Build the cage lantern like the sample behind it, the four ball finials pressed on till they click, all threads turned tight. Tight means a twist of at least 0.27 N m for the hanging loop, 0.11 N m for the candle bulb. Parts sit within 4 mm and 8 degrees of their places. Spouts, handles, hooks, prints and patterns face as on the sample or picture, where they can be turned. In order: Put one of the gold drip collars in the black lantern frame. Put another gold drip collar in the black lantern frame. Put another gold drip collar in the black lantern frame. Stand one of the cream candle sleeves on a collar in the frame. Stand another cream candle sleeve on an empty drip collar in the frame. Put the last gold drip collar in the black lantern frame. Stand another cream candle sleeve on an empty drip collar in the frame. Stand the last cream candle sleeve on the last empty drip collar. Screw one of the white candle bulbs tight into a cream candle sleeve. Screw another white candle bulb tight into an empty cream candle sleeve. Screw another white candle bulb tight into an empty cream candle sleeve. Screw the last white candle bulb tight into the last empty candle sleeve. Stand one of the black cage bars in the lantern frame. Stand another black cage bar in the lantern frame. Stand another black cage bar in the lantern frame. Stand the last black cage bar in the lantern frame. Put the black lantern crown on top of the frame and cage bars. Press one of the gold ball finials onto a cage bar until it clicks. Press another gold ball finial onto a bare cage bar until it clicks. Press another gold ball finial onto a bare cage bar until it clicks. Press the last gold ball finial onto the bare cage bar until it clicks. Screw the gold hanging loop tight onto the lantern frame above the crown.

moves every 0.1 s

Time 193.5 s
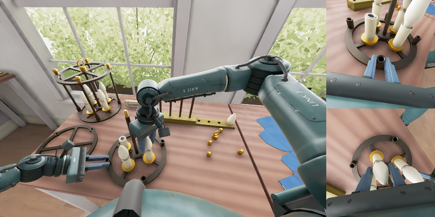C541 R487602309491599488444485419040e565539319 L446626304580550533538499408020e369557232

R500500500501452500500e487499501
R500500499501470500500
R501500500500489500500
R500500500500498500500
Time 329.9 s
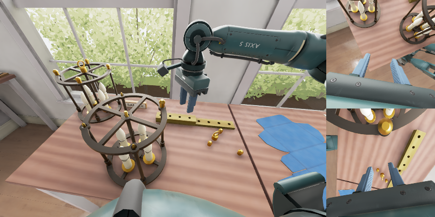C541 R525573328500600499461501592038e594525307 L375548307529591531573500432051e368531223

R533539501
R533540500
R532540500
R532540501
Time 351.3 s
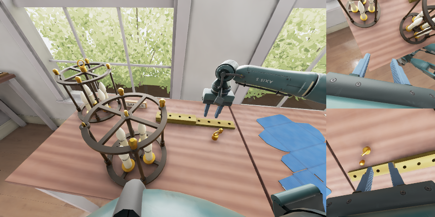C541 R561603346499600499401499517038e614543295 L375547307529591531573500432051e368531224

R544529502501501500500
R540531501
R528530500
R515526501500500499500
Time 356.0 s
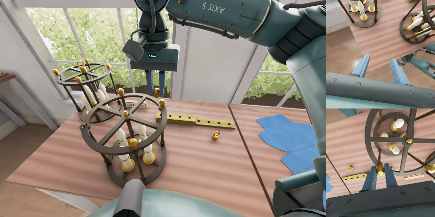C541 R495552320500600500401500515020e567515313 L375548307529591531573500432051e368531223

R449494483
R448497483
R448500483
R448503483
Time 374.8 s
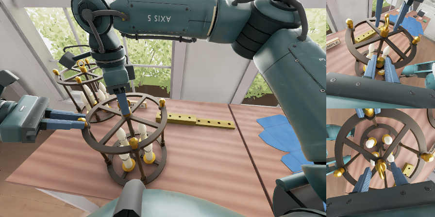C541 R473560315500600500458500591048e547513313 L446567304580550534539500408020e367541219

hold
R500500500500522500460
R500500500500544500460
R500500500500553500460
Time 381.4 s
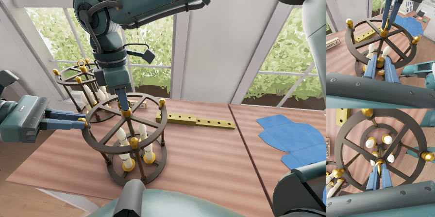C541 R473561315500600500541500409007e544491297 L446567304580550534539500408020e367541219

hold
hold
hold
R500500501500477500540
R500500501500455500540
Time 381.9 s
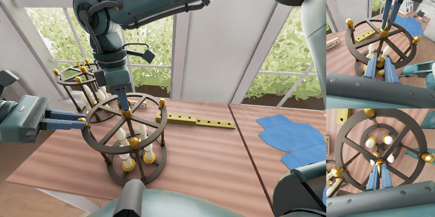C541 R473561315500600500544500410007e545492298 L446567304580550534539500408020e367541219

R500500501500447500540
R500500500500447500500
R500500499500447500500
R499500499500446500500
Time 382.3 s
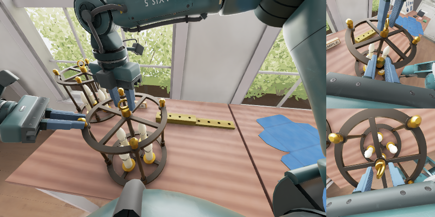C541 R474561315499600500597501476043e547498304 L446567304580550534539500408020e367541219

R499500499500447500500
R499500500500447500500e501511507
R500501499500447500500
R500500499500446500500
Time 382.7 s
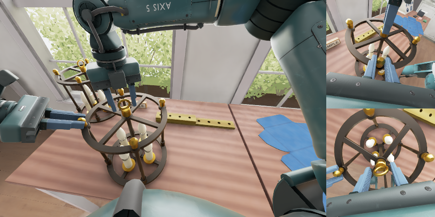C541 R473560315499600500590501543047e548503308 L446567304580550534539500408020e367541219

R500500499500446500500
R499500500500447500500
R499500500500447500500
R499500500500447500500e499509505
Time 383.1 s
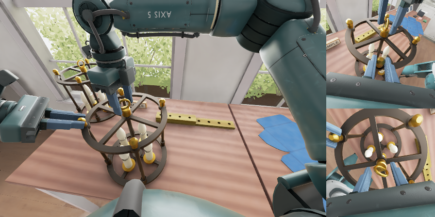C541 R473560315499600500524500597047e548509311 L446567304580550534539500408020e367541219

R500500499500447500500
R500500499500450500500
R500501500500469500500
R500500500500489500500
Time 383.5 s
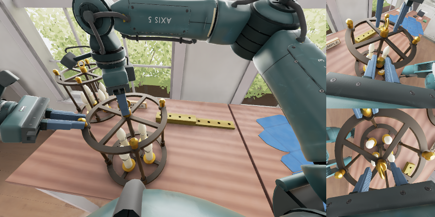C541 R474561315500600500462500593047e548513313 L446567304580550534539500408020e367541219

R500500500
R500500500500500500500
hold
R500500500500504500460
R500500500500522500460
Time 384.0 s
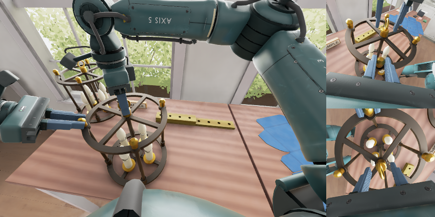C541 R474561315500600500460500592047e548513313 L446567304580550534539500408020e367541219

R500500500500541500460
R500500500500551500461
R500500500500553500500e500486493
R500500500500553500500
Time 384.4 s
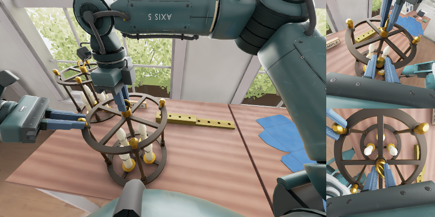C541 R474561315500600500517500599016e548509311 L446567304580550534539500408020e367541219

R500500499500554500500
R500500500500554500500
R500500500500553500500
R500500500500552500500
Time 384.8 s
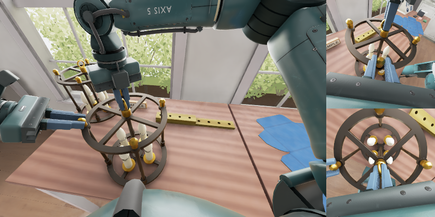C541 R474561315499600500587501549007e548504308 L446567304580550534539500408020e367541219

R500500500500553500500e497484489
R500500500500554500500
R500500501500553500500
R500500501500553500500
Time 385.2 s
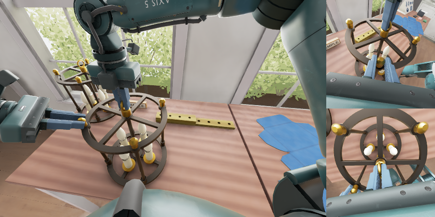C541 R473561315499600500596501473007e547497304 L446567304580550534539500408020e367541219

R500499501500553500500
R501499501501554500500
R501499502501550500500
R501499502501531500500
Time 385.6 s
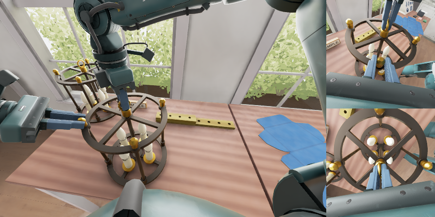C541 R473561315499600500551500414007e545492299 L446567304580550534539500408020e367541220

R501499502500512500500
hold
hold
R500500500500500500500
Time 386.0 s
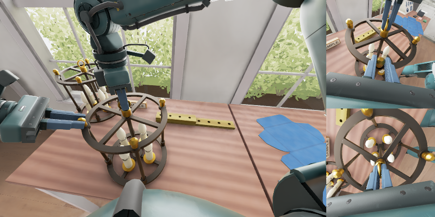C541 R473561315499600500541500409007e545491298 L446567304580550534539500408020e367541220

hold
hold
hold
R500500501500477500540
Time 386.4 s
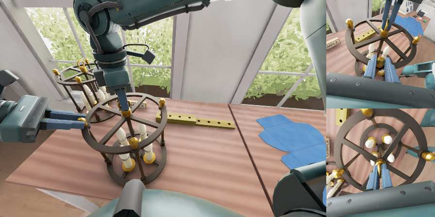C541 R473561315499600500544500410007e544491298 L446567304580550534539500408020e367541219

R500499501500455500540
R500500501500447499539
R500500500500447499500
R500500499500446500500
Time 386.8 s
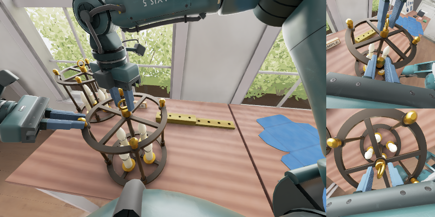C541 R473561315500600500590500457036e546497303 L446567304580550534539500408020e367541219

R500500499500447501500
R499500499500448500500
R499500499500447500500e500511507
R499501499500447500500
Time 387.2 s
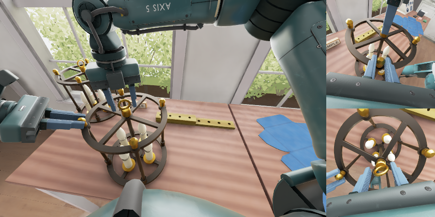C541 R473560315500600500590500543048e547503307 L446566304580550534539500408020e367541219

R500500500500447500500
R500500500500447500500
R500500500500447500500
R500500499500447500500
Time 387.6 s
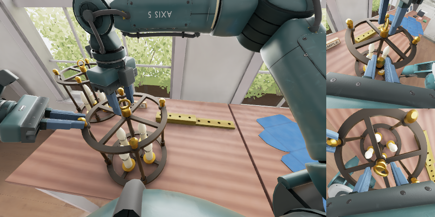C541 R474560315499600500534500594048e548508311 L446566304580550534539500408020e367541219

R499500499500447500500e499509505
R499500499500446500500
R499500499500450500500
R500501500500469500500
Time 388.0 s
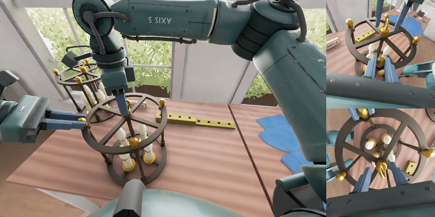C541 R473561315499600500468499595048e548513313 L446567304580550534539500408020e367541219

hold
R500500500500498499500
hold
hold
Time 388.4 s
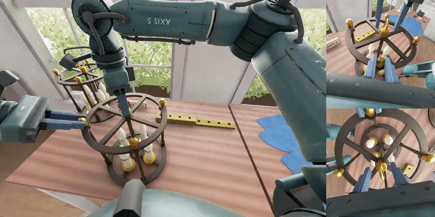C541 R473561315500600500458500591048e547514313 L446567304580550534539500408020e367541219

R500500501500522500460
R500500501500544500460
R500500500500553500460
R500500500500554500464e502486493
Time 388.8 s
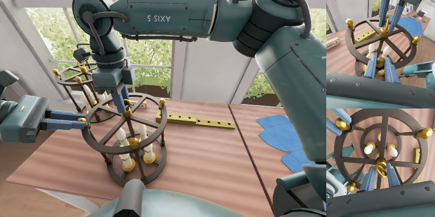C541 R473561315500600500517500598023e547511312 L446567304580550534539500408020e367541219

R500500500500553500500
R500500499500553500500
R500500499501553500500
R500500500501553500500
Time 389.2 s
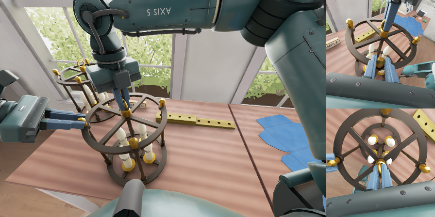C541 R474561315500600500582500557007e548506309 L446567304580550534539500408020e367541219

R500500500501553500500
R500500500501553500500
R500500500501553500500e498484489
R500500500501553500500
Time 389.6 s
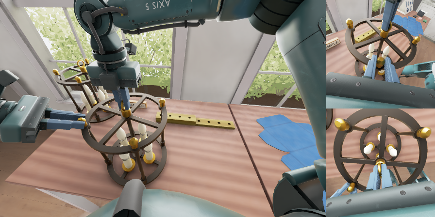C541 R473561315499600499598500483007e547500305 L446567304580550534539500408020e367541219

R500500501501553500500
R500499501501554500500
R501499501501553500500
R501499502501549500500
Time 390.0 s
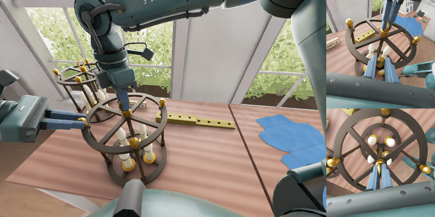C541 R473561315499600499565500424007e546494301 L446567304580550534539500408020e367541219

R501499502501532499500
hold
R501499502501502499500
hold
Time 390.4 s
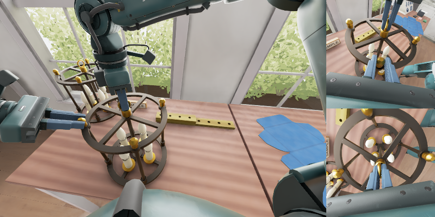C541 R473561315499600499541500409007e545492299 L446567304580550534539500408020e367541219

hold
R500499501501478499540
R500499501501456499540
R500500500500447499535e504512511
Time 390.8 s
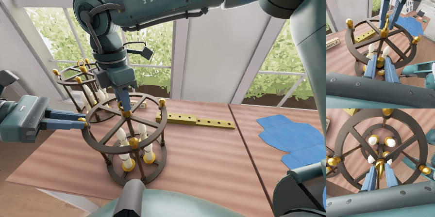C541 R473561315500600500574500433026e546494301 L446567304580550534539500408020e367541219

R500501500500446500500
R499500499500447500500
R500500499500447500500
R500500499500446500500
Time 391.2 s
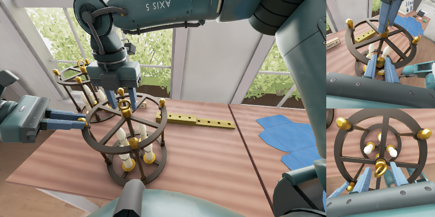C541 R474561315499600500600501505048e547500306 L446567304580550534539500408020e367541219

R500501499500446500500
R499500499500447500500e500511506
R499500500500448499500
R499500500500447500500
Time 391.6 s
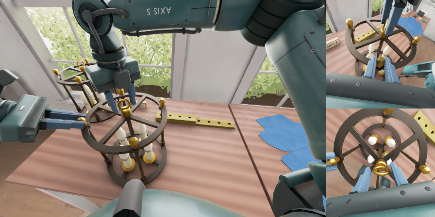C541 R473561315500600500567500574048e548505309 L446566304580550534539500408020e367541219

R500500499500446500500
R500500499500447500500
R499500500500447500500
R499500500500447500500
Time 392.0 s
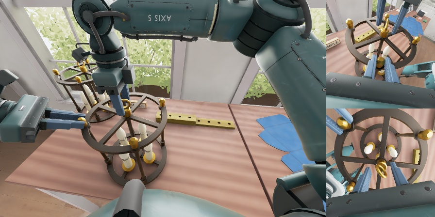C541 R473561315499600500495500600048e548511312 L446566304580550534539500408020e367541219

R500500500500451500500e499508504
R500500500500468500500
hold
hold
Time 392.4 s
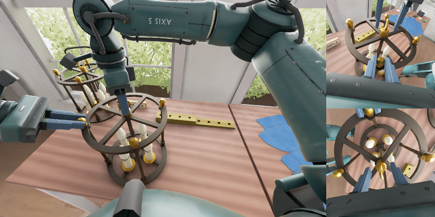C541 R473561315499600500458500591048e548514313 L446567304580550534539500408020e367541219

hold
R500500500500522500460
R500500500500544500460
R500500500500553500460
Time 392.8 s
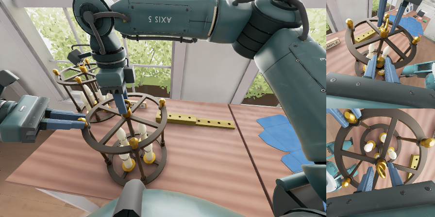C541 R474561315499600500489500599035e548512312 L446567304580550534539500408020e367541219

R500501500500553500465e500487494
R500500500500553500500
R500500499500553500500
R500500499500554500500
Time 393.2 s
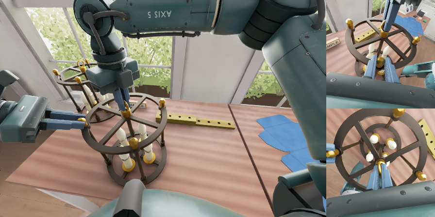C541 R474561315500600500569500572007e548507310 L446567304580550534539500408020e367541219

R500500500500553500500
R500500500500553500500e498485491
R500500500500553500500
R500500500500554500500
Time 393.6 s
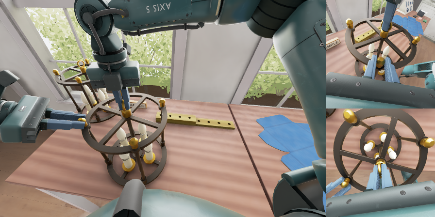C541 R474561315499600500599501512007e547502307 L446567304580550534539500408020e367541219

R500500500500554500500
R500500501500553500500
R500500501500552500500
R501500501500553500500
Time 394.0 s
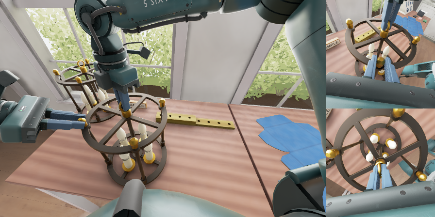C541 R473561315499600500572500431007e546496303 L446567304580550534539500408020e367541220

R501499501500550500500
R501499502500532500500
hold
R501499502501502500500
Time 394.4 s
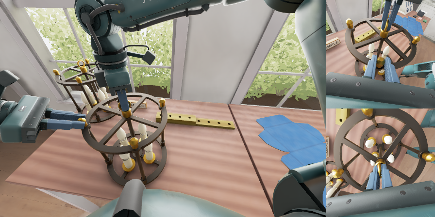C541 R473561315499600500541500409007e545493299 L446567304580550534539500408020e367541220

hold
hold
R500500500500500500500
hold
hold
